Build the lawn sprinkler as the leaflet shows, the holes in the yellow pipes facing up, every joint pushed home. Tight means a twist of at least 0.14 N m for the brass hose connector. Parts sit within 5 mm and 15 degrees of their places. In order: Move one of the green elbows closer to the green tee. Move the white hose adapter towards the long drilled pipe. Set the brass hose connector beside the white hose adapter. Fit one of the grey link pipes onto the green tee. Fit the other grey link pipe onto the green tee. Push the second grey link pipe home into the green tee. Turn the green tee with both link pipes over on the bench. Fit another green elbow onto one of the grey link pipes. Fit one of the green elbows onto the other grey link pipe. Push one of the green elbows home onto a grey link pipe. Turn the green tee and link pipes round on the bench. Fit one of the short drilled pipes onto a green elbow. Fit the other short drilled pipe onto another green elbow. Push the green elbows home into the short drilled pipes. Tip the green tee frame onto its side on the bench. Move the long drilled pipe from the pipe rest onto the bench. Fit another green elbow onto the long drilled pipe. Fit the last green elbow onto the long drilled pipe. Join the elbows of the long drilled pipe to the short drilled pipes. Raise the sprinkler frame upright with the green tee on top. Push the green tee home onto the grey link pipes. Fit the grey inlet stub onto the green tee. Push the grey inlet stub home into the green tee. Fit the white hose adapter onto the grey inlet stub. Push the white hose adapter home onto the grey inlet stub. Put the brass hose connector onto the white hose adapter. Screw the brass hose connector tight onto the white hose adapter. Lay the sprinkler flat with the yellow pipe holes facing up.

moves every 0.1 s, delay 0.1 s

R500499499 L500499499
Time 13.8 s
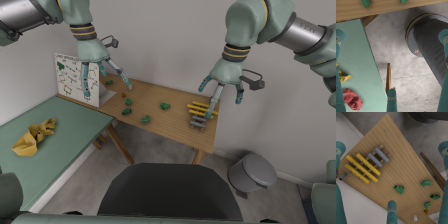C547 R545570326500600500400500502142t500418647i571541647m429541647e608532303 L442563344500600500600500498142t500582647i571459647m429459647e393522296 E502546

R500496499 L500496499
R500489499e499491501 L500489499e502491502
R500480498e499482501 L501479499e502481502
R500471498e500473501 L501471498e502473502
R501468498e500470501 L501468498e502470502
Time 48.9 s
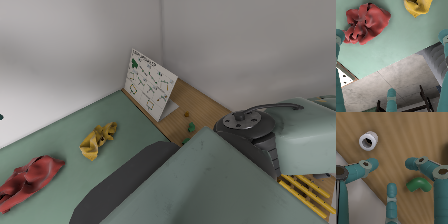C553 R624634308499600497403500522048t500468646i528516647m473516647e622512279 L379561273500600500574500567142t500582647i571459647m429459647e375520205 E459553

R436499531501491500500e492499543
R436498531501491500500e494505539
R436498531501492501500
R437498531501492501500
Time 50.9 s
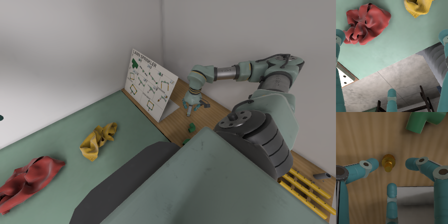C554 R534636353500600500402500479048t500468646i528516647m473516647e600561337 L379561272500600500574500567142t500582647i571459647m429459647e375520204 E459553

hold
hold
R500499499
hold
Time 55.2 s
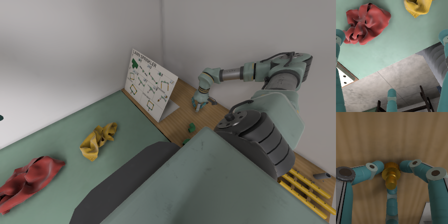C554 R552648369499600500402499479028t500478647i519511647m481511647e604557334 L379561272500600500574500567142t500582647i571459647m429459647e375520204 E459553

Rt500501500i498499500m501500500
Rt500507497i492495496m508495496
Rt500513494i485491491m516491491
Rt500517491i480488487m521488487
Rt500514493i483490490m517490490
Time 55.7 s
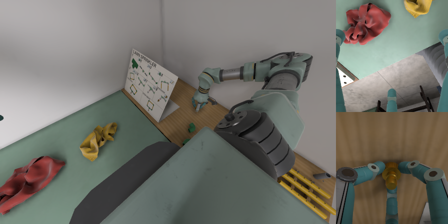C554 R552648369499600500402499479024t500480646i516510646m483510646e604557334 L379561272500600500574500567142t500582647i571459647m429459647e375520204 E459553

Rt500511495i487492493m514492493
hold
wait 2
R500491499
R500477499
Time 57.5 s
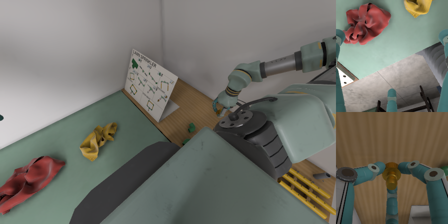C553 R578628340499600500402500479023t500480646i516510646m483510646e618520304 L379561272500600500574500567142t500582647i571459647m429459647e375520204 E459553

R548498443
R548498443
R548499443
R548500443
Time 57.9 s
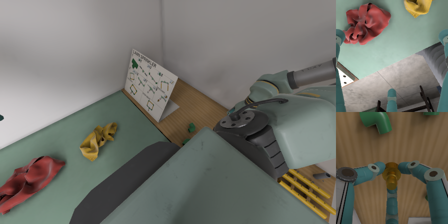C553 R591628325499600500402499479023t500480646i516510646m483510646e619513292 L379561272500600500574500567142t500582647i571459647m429459647e375520204 E459553

R548503443
R547507444e497488469
R546514446e498494482
R545521448e503503489
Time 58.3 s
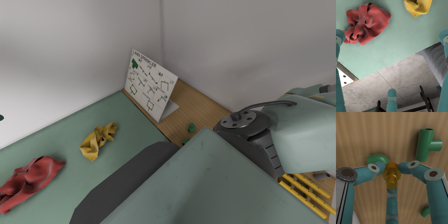C553 R606629308499600500402499479023t500480646i516510646m483510646e619508278 L379561272500600500574500567142t500582647i571459647m429459647e375520205 E459553

R541524452
R536525459t500512495i486490492m514491493
R527523468t500514494i484489490m516490491
R518521478t500515493i482488489m518489490
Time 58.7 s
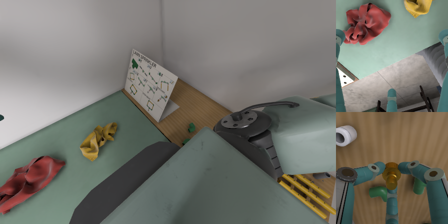C553 R621638291499600500402499479023t500480646i517509646m483510646e622511273 L379561272500600500574500567142t500582647i571459647m429459647e375520205 E459553

R510520487t500516492i481488488m519488489
R505519494t500511495i487491493m513492493
R502516498
R501510499
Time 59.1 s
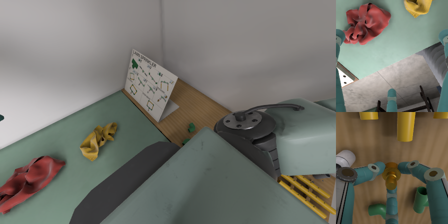C553 R624643288499600500402499479023t500480646i516509646m483509646e624516271 L378561273500600500574500567142t500582647i571459647m429459647e375520205 E459553

hold
hold
hold
hold
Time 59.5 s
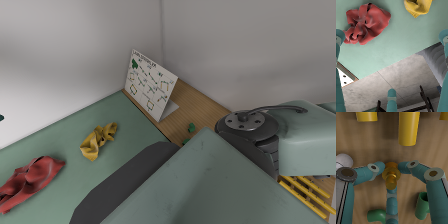C553 R624646287500600500402500479023t500479646i517509646m483509646e625520269 L379561273500600500574500567142t500582647i571459647m429459647e375520205 E459553

R500502499499500499500
R500504499498500498500
R500507499497500497500
R500507499497500496500
R500505500
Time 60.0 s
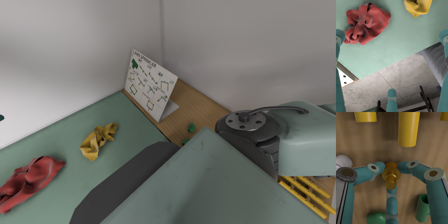C553 R624648287501600498402501479023t500479646i517509646m483509646e626521269 L379561273500600500574500567142t500582647i571459647m429459647e375520205 E459553

hold
hold
R500500499t500514494i484491491m514491493
Rt500515493i482490490m515490492
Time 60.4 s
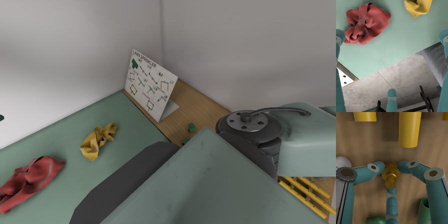C553 R625649287504600496402503479023t500479646i517509646m484509645e627524268 L379561273500600500574500567142t500582647i571459647m429459647e375520205 E459553

Rt500517492i480489488m517489490
Rt500513494i485491492m513492493
Rt500504498i495497498m505497498
Rt500499500i501500500m499500500
Rt500498500i502501500m498501500
Rt500497500i503502500m497502500
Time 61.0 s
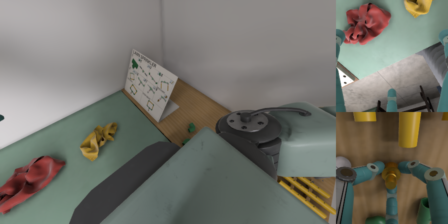C553 R625649287504600496402503479026t500478646i518510646m482510646e627524267 L379561273500600500574500567142t500582647i571459647m429459647e375520205 E459553

Rt500496500i503502500m497502500
Rt500492500i508505500m491505501
Rt500494500m490506501
Rm489507501
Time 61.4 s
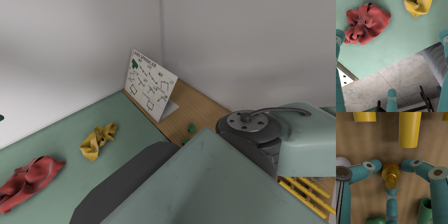C553 R625649287504600496402503479038t500471647i523513646m479512645e627524267 L379561273500600500574500567142t500582647i571459647m429459647e375520205 E459553

Rm491506502
Rm492505502
hold
R500498500
R500488500m495503502
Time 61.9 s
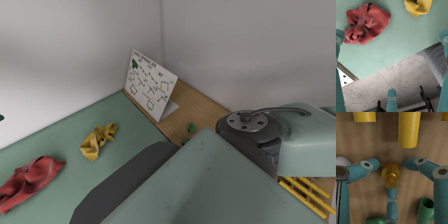C553 R625649287504600496402503479047t500469646i527515646m472516646e627524268 L379561273500600500574500567142t500582647i571459647m429459647e375520205 E459553

R500475500e489473511
R500462500m501500501e481456524
R499455500m504498499e474448534
R498456500m505497499e471450537
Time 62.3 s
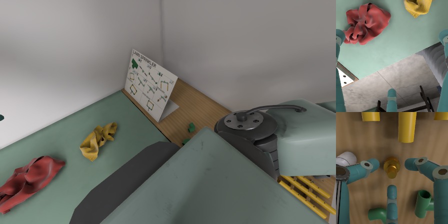C553 R624641288504600496402503479050t500469646i527515646m469518648e624517270 L378561273500600500574500567142t500582647i571459647m429459647e375520205 E459553

R499462500e472458537
R499475500e479473528
Re488486518
R500495499e495495508
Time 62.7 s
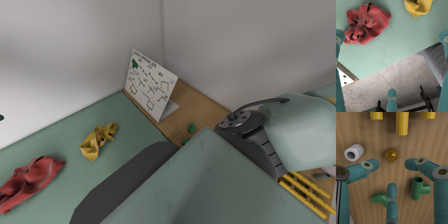C553 R624630288504600496402503479047t500469646i527515646m473516647e616503281 L379561272500600500574500567142t500582647i571459647m429459647e375520205 E459553

Re499499503
hold
hold
hold
